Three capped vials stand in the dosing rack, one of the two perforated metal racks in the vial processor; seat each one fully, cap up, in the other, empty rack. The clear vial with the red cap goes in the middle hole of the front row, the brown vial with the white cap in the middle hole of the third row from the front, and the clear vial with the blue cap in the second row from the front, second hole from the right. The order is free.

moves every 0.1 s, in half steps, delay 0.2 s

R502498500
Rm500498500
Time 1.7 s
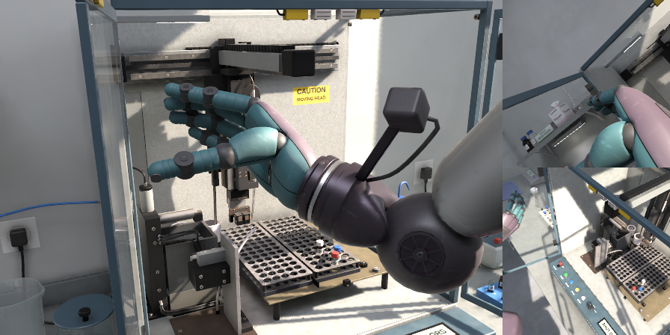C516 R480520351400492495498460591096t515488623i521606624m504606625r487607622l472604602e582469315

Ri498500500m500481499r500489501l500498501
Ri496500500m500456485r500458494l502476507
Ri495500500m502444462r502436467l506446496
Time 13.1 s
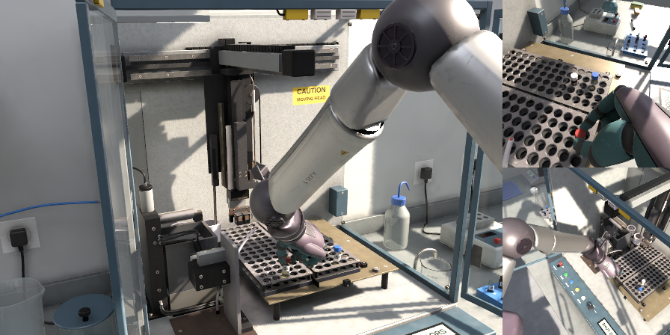C516 R515608455473585545590506542003t516535624i516560625m507545563r490542556l478542551e540504365

R499508496
R499508496
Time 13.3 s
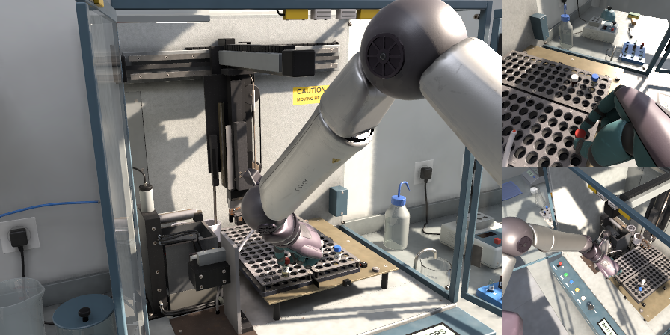C516 R515609455477586547591501542003t516535624i516560625m507545563r490542556l478542551e538505364

R499508496500500500500
R499508494496500501500
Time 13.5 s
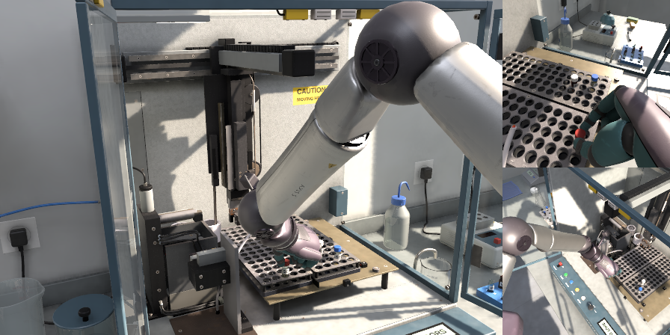C516 R514610455479585547591499542003t516535624i516560625m507545563r490542556l478542551e537506364

hold
R501502496
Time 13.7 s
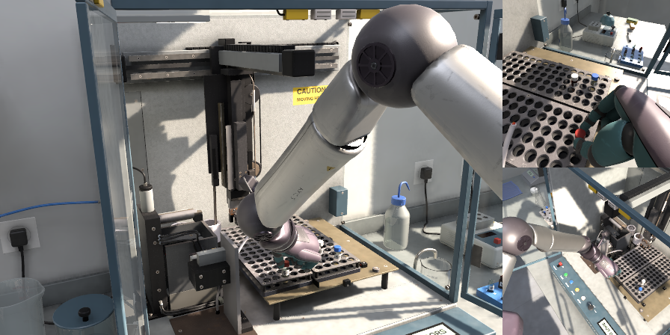C516 R514610455479586547591499542003t516535624i516560625m507545563r490542556l478542551e537506364

hold
hold
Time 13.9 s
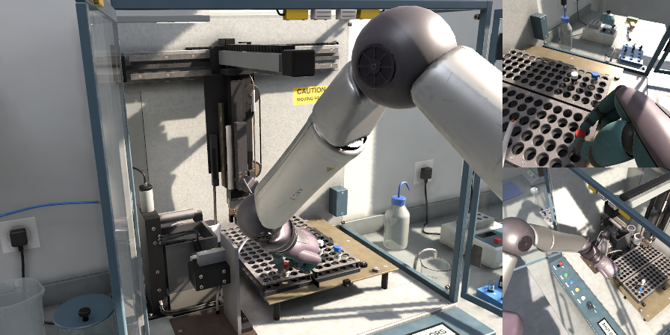C516 R514611455479586546591500542003t516535624i516560625m507545563r490542556l478542551e537506365

Rt500504499i501495499
Rt500501500i500499500
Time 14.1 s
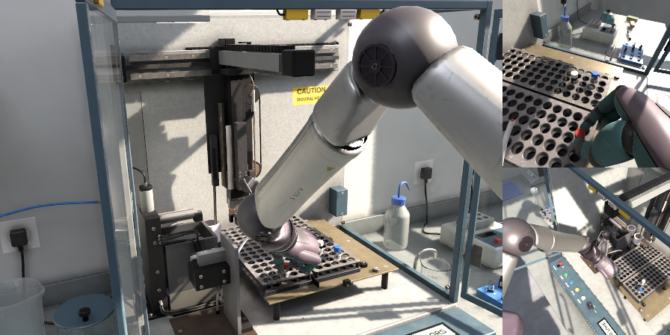C516 R514611454479586546591500542003t516535624i516560625m507545563r490542556l478542551e537506365

Rt500498500i500502500
Rt500496500i499504500
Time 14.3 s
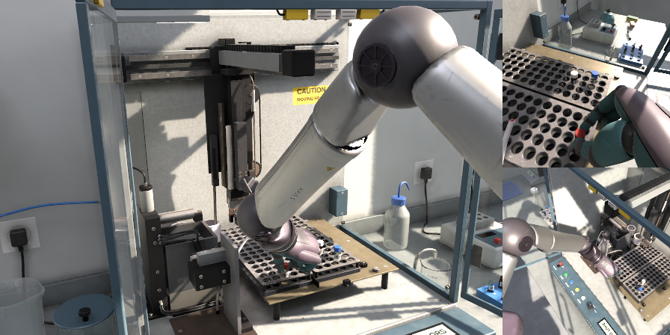C516 R514611454479586546591500542003t516535624i516560626m507545563r490542556l478542551e537506365

Rt500495500i499505500
Ri500503500m500500501
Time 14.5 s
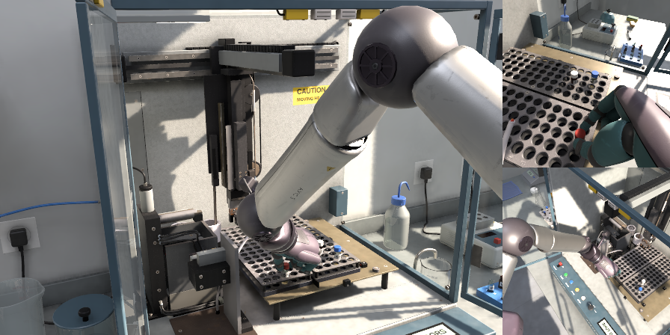C516 R514611454479586546591500542005t516533625i516562626m507545563r490542556l478542551e537506365

Rm500500502r500498503l500499501
Rm500499507r500498506l501498505
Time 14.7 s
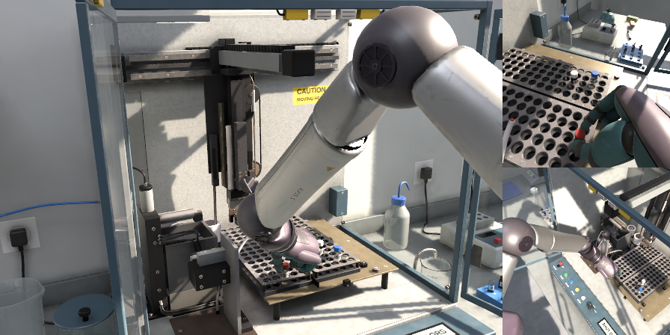C516 R514611454479586546591500542010t516530624i515565626m507545563r490542556l478542551e537506365

Rm500499504l501499504
Rt499499500m500499507l500500504
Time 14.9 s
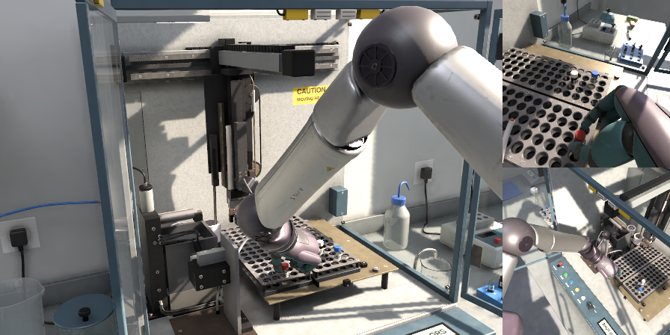C516 R514611454479586546591500542011t516529625i515565626m507545564r490541558l478541551e537506365

Rm499501504r500500502l500499504
Rr500500502
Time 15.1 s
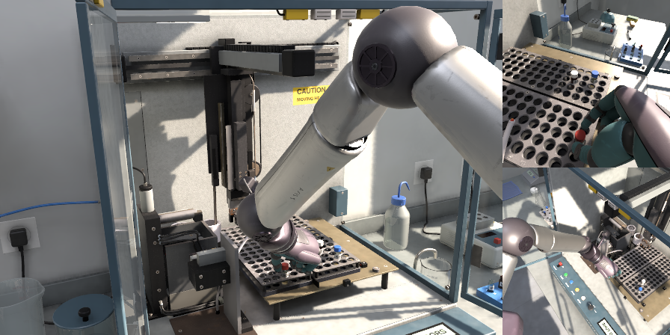C516 R514611454479586546591500542011t516529625i515565626m507544568r490540562l478540555e537506365

Rm500500502l501499503
Rm500500502r500500502
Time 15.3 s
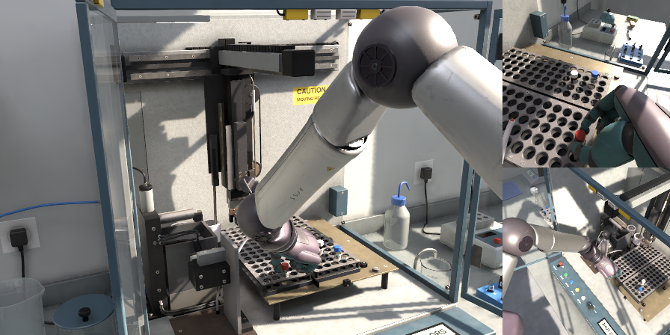C516 R514611454479586546591500542012t515528624i515565626m506544571r490540563l478539557e537506365

Rr500500502
Rm500500502
hold
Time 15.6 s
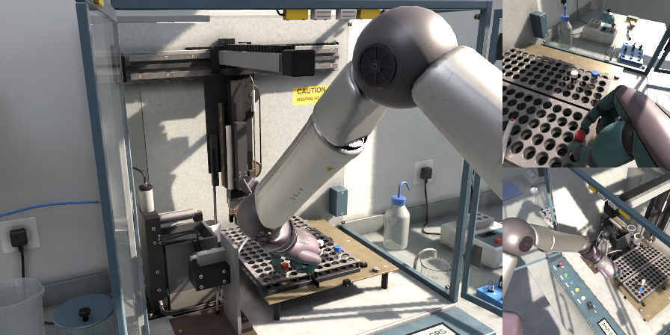C516 R514611454479586546591500542012t515528624i516565626m506544574r490540565l479539559e537506365

R502490498m500499501
R502472498
R513458503500502500500
R538452516500508500500e522478497
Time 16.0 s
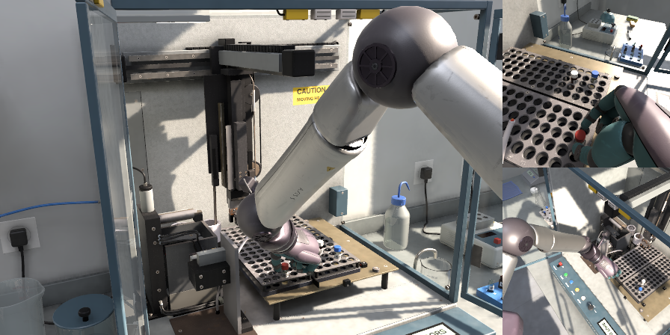C516 R514611454479586546591500542011t515528624i516565626m506544574r490540565l479539559e538506365

R569460532500512500500
R596476546500518500500
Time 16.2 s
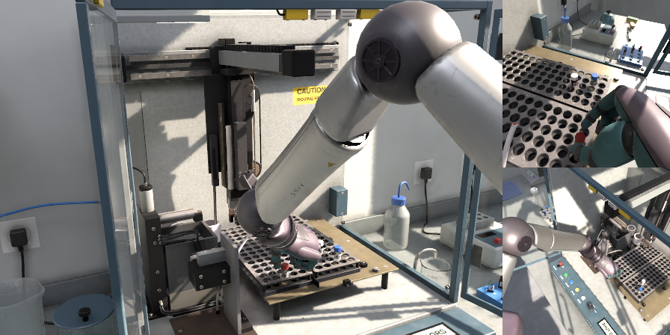C516 R515607455479586546591500542011t515528625i516565626m506543574r490540565l479539559e539503364

R610490553502520502500
R615498554502522502500
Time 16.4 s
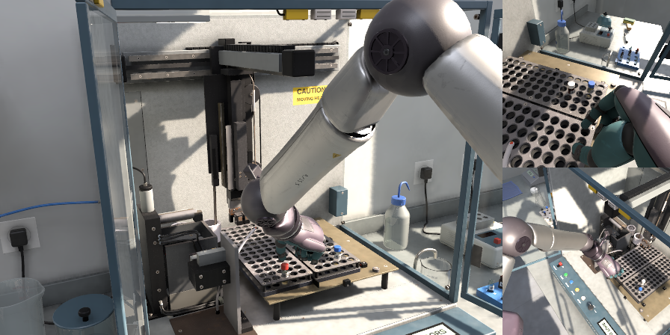C516 R520604457481586547592500539011t515528625i516565626m506543574r490540565l479539559e542502365

R606502550502520500500
R587500540500516500500
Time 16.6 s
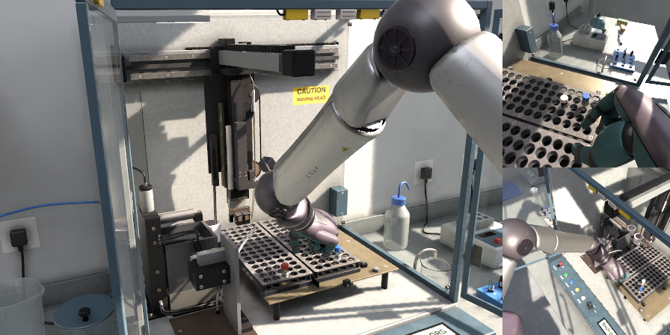C516 R528604462483586548594500534011t515528625i516565626m506543574r490540565l479539559e545503368

R561500527
R536500514500506500500
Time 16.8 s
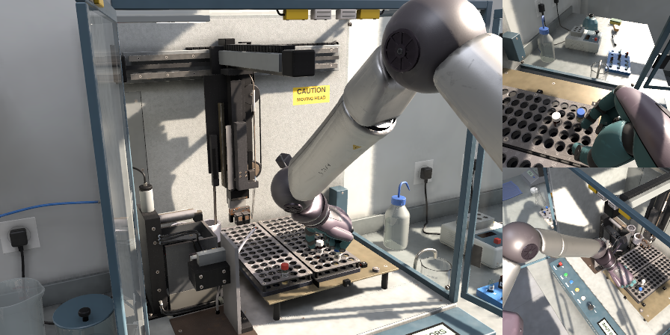C516 R537604467485586549596500529011t515528625i516565626m506543574r490540565l479539559e547504371

hold
hold
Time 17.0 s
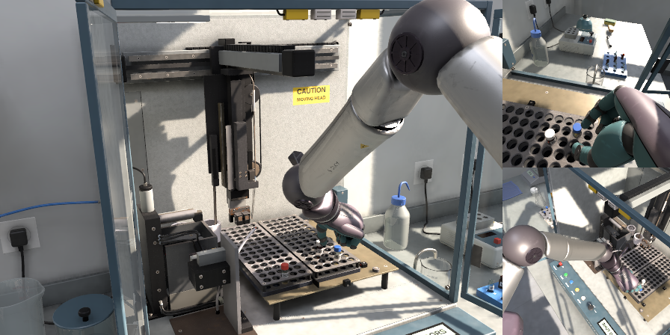C516 R541604469486586549597500526011t515528625i516565626m506543574r490540565l479539559e549504372

hold
hold
